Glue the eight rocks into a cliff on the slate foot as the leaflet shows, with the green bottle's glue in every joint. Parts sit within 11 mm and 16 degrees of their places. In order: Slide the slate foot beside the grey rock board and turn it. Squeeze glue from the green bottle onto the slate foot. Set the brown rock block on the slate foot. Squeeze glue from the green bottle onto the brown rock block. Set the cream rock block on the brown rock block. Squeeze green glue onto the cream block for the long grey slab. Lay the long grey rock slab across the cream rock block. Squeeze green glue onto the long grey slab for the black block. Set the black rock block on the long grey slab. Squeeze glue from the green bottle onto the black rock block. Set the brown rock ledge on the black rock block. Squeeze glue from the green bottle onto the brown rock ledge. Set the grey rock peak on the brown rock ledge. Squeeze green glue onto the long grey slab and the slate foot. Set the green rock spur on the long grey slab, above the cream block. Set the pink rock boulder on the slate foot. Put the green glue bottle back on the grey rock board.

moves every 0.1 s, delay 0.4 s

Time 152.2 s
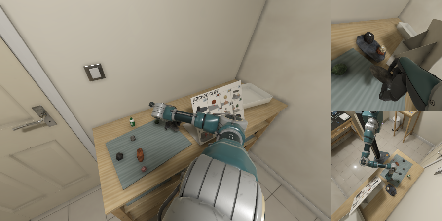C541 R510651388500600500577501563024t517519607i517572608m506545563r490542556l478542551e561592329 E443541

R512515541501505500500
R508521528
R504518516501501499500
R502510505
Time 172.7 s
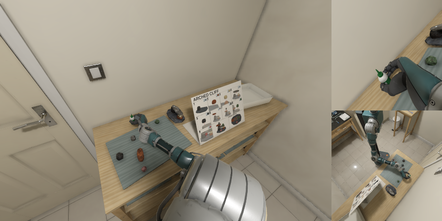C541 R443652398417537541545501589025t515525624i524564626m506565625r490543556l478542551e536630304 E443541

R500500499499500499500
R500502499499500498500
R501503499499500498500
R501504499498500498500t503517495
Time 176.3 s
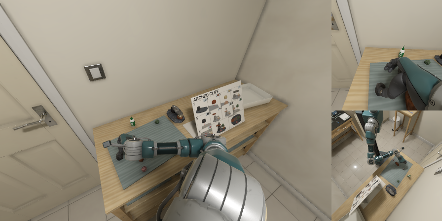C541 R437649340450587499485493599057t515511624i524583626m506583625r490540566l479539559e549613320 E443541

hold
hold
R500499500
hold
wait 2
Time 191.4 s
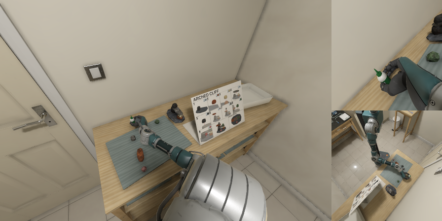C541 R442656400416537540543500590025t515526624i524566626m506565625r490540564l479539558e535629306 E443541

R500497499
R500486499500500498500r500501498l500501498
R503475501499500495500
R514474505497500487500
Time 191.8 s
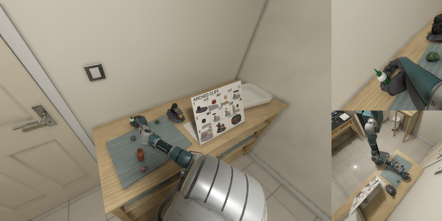C541 R442656400416537540543500590024t515526624i524566626m506565625r490540560l479539555e535629306 E443541

R524479509495500478500r499501499l500501499e527461539
R530483512494500474500e524455540
R531486513494500473500e517457534
R531487513494500473500r500501499l500501499e511461528
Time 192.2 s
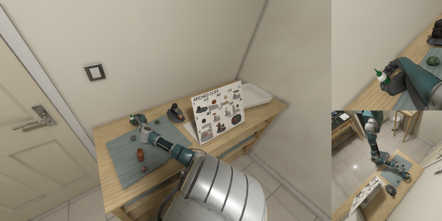C541 R443651400418540540543499590024t515526624i524566626m506565625r491540558l479540552e538626309 E443541

R531486512494500473500
R531487512494500473500
R531488513494500473500
R530489513494500473500
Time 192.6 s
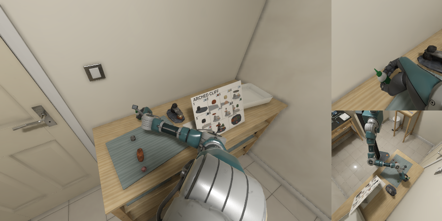C541 R455646405438569536542490590024t515526624i524566626m506565625r490541557l478541552e547609324 E443541

R528489512494500473500
R527489512494500473500
R527490511494500473500
R526491511494500473500
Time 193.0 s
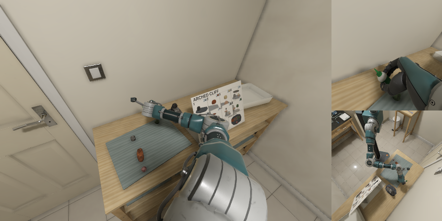C541 R470642411470591530537482591024t515526624i524566626m506565625r490542556l478542551e549596333 E443541

R525491511494500473500
R524492510494500474500
R524492510495500473500
R525493510495500473500
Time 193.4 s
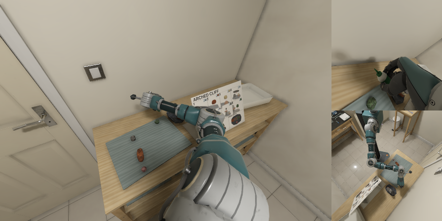C541 R484638416509597521529477593024t515526624i524566626m506565625r490542556l478542551e543591337 E443541

R525494510494500473500
R527495511494501473500
R528496511495500474500
R532498512495500475500
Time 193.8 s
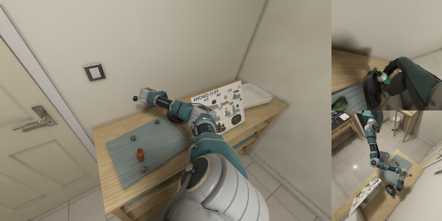C541 R496634421547588513519476595024t515526624i524566626m506565625r490542556l478542551e535590340 E443541

R535501513495500476500
R531502511496500482500
R523503507498499489500
R513502503
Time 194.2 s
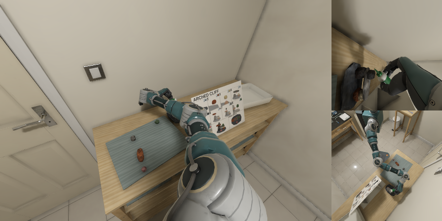C541 R508631427577563506510478597024t515526624i524566626m506565625r490542556l478542551e527590341 E443541

R505500500
hold
hold
hold
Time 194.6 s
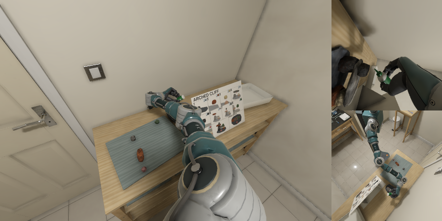C541 R521631432591540503505482598024t515526624i524566626m506565625r490542556l478542551e523590341 E443541

R501501497
R500503497
R500503498500499500500
R499503498
R500503498
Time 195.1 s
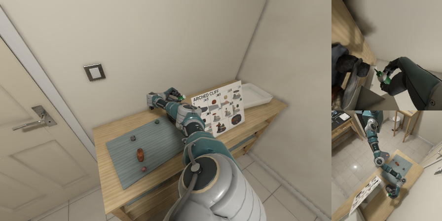C541 R522632433592540503504482598024t515526624i524566626m506565625r490542556l478542551e523591341 E443541

R500503498500499500500
R500502498
R500503497
R500503497
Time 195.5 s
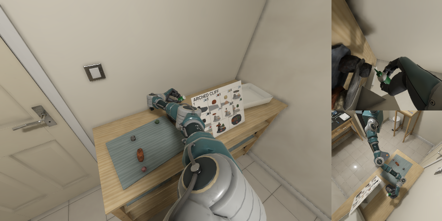C541 R522634433592540504504482598024t515526624i524566626m506565625r490542556l478542551e523591341 E443541

R500503498
R501503498
R501502498
R501499498
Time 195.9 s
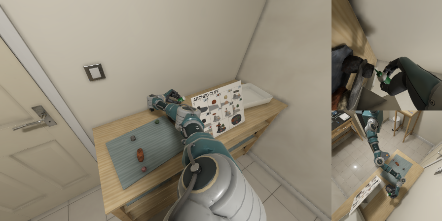C541 R522635433592540505503482598024t515526624i524566626m506565625r490542556l478542551e522592340 E443541

R500495498
R500493498
R501492498
R501492498
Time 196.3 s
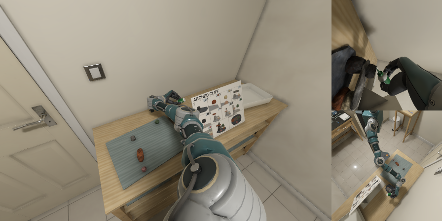C541 R522637433592540505503482598024t515526624i524566626m506564625r490542556l478542551e521593340 E443541

R501492497t501513497i499491498m500495498r500501499
R500493497t501512497i499492498
R501493498
hold
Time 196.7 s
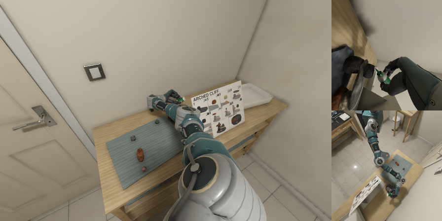C541 R522635433592540505503482598024t515526624i524566626m506564625r490542556l478542551e522592340 E443541

hold
hold
R495493495502500506500
R488488492503500513500e514491503
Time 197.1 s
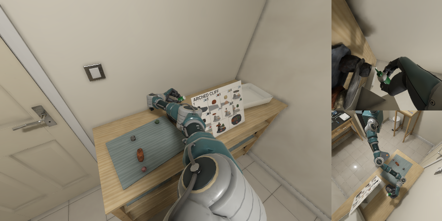C541 R522633433592540505503482598024t515526624i524566626m507564625r490543556l478542551e524591341 E443541

R480491487505500520500t501513497
R472499484506500525500
R467504483506501528500t501512497m499496499
R467505483506501529500t501514497m499495499
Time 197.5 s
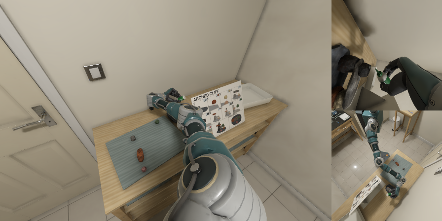C541 R521632432590542505503481598024t515526624i524566626m507564625r490543556l478542551e525590341 E443541

R468505483506500528500t501516496i499491497m499494498
R468505483506500528500i499490497
R469506483506501528500t502518495m500493497
R470507483506501528500e516501495
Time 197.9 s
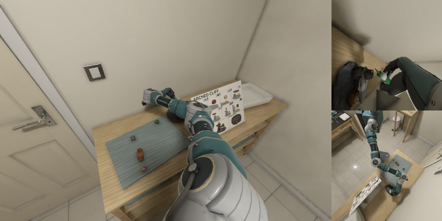C541 R509632427570570510511476596024t515526624i524566626m506564625r490543556l478542551e533588341 E443541

R471508484506500529500
R472507484506500529500
R473508484506500528500
R473509485506500528500
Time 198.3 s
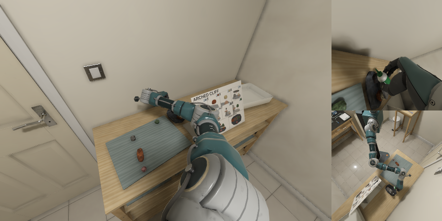C541 R494636420536592517522475594024t515526624i524565625m506564625r490543556l478542551e540590339 E443541

R474510486506500529500
R475510485507500529500
R475510485507501528500
R475511486506501528500
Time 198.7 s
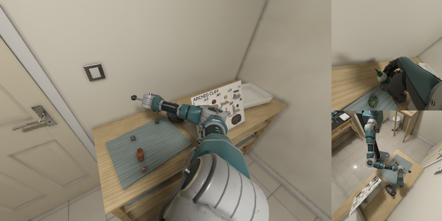C541 R480640414495597525532478592024t515526624i524565625m506564625r490543556l478542551e547590336 E443541

R474513486506500529500
R472514485507500529500e493538473
R468515483507500527500e483544468
R466515483506500525500e473546464
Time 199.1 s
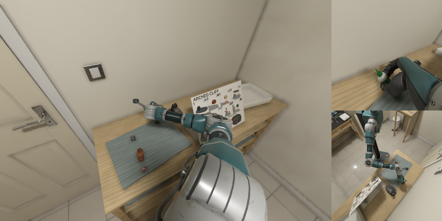C541 R467644408456584533540485590024t515526624i524565625m506564625r490543556l478542551e552597331 E443541

R469513485504501519500e471538468
R476509488503501512500e475525478
R487504493502500506500
hold
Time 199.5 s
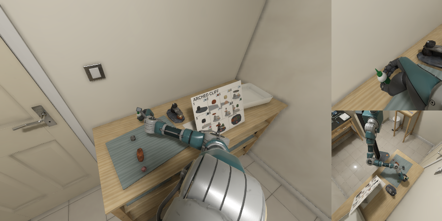C541 R453649403427555539544495590024t515526624i524565625m506564625r490543556l478542551e548614319 E443541

R501498499
hold
hold
hold
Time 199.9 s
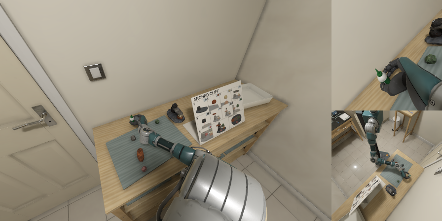C541 R443652398417538541545501589024t515526624i524565625m506564625r490543556l478542551e539626309 E443541

R500500499
R500502498499500499500
R501503498498500498500
R501503499499500497500
R500504499499500498500
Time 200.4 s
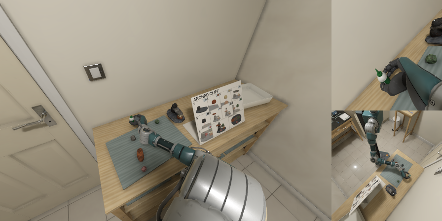C541 R443652398417538541545501589024t515526624i524565625m506564625r490543556l478542551e539626309 E443541

R500504498
R500504498
R501504498
R501504499
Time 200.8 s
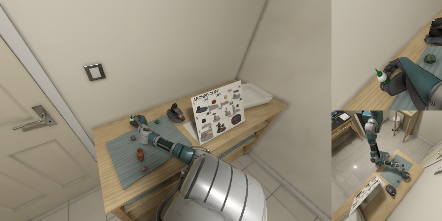C541 R443654398418541541545501589024t515526624i524565625m506564625r490543556l478542551e539625310 E443541

R501505499
R500499499t500509498i499495499m500497499
Rt499500500i499500500m500500501
Rt499499500i500501500m500501500
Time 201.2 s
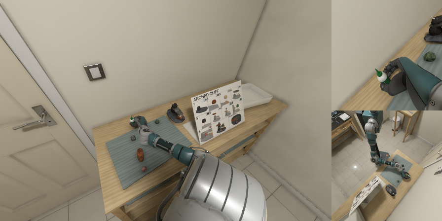C541 R443656398418541540545501589024t515526624i524565625m506564625r490543556l478542551e538626309 E443541

Rt499499500i500502500m500502500
Rt500498500i500502500m500503500
Rt500498500i500503500m500503500
Rt500492500i500509500m500509500r500499504l500498503
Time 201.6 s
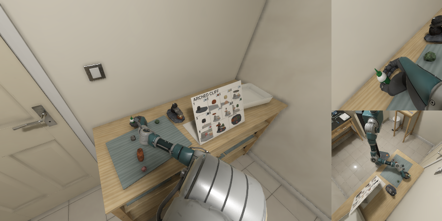C541 R443656398418541540545501589026t516524625i524566626m506565625r490543556l478542551e538626309 E443541

Rt500493500i500509500m500510500l500499503
R504497496t500495500r500498507l501498506
R512493492r500499504l500500504
R521488488r500500502l500500503
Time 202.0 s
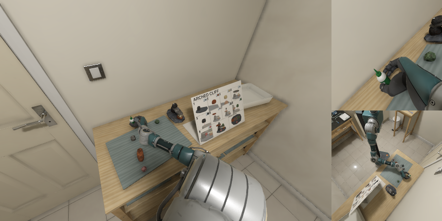C541 R443656398418541540545501589031t515522625i524569626m506568625r490543556l478542551e538626309 E443541

R527484483r500500502l500500502e534490496
R525483479r500499503e534489495
R517486478e526492493
R508491481r500500502l501500501
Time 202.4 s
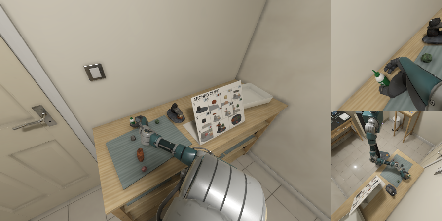C541 R446654396418541540545501589046t515516625i524577626m506577625r490541562l478540557e541625309 E443541

hold
R500499497l500499501
Rl500499501
hold
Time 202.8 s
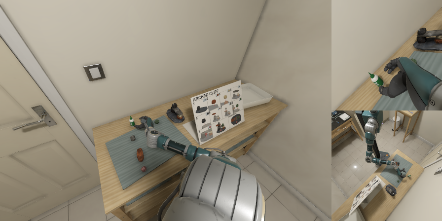C541 R455649388418541540545501589046t515516625i524577626m506577625r490540565l478540558e554622306 E443541

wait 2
Rt500498500i499503500m500497499
Rt500490501i497512501m499483490
Rt500480500i495521500m499469471
Rt500476498i494523498m500471460
Rt500481498i494516497m501486465
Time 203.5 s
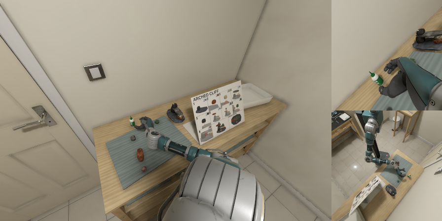C541 R455648387418541540545501589046t515516625i524578626m506577625r490540566l479539560e555622305 E443541

Rm501498480
Rm500499490
Rm500499495
R501497499t500506502i500498501
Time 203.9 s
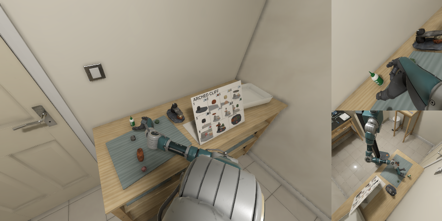C541 R455648387418541540545501589063t515494624i518601625m505545590r490540566l479539560e555622305 E443541

R500487499500498496500t500512502i500493502
R499476499500495491500t500515501i500489502
R493471498500490485500t500511499i500488501e512460540
R486472496499487480500t500508494i500489495
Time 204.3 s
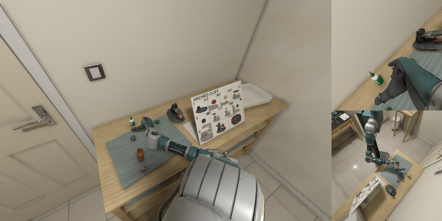C541 R455648387418541540545501589072t515488623i515606624m506544575r490540566l479539560e555622305 E443541

R480477495499484478500t500508489i500490491
R477483494499482478500t500511484i500489484
R475488493499481479500t500505490i501491486
R475490492500481480500t500505492i500497492
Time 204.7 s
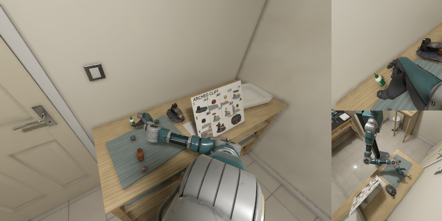C541 R454639386423554532535495593049t515504624i515592626m506544574r490540566l479539560e559612315 E443541

R476491490501479481500t500501498i500501501
R478491488501478482500t500505498i500498501m500500498r500500499l500500499
R481492485501477484500t500500501i500499499m501500500r499500500l501500500
R484493481501477485500t500503500i500495497m500500499r500500499l500500499
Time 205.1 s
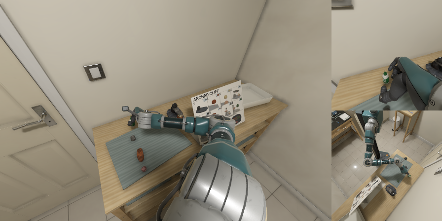C541 R444634383438577514507489599032t516514609i516578609m506544574r490540566l479539560e554596330 E443541

R489494477502476486500t500506499i501493497m500500497r500500497l501500497
R492493473502475487500t501510497i502491497
R496493469502474489500t500497499i499503500m500500502r500500502l500500501
R499494466502474490500t500494500m500500503r500500502l500500502
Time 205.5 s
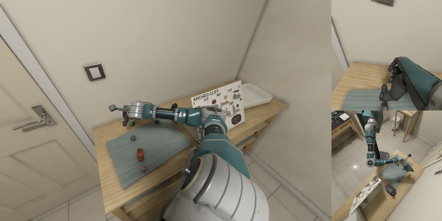C541 R436631377458591498472489596028t516517608i516577609m506544574r490540566l479539559e546590337 E443541

R503495463503474491500r500500502
R506495462504474492500r500500501l500500501
R507498461504473493500i500501500
R506502461503473495500
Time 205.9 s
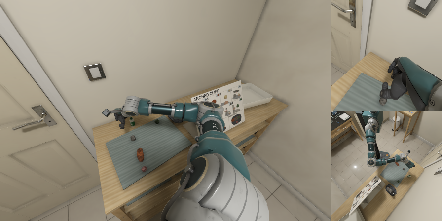C541 R434629366478597489438495578022t516521606i517573607m506543573r490540565l479539558e543586340 E443541

R505508464503473496500
R505514466503472497500
R503520468504472498500
R502525470504473499500
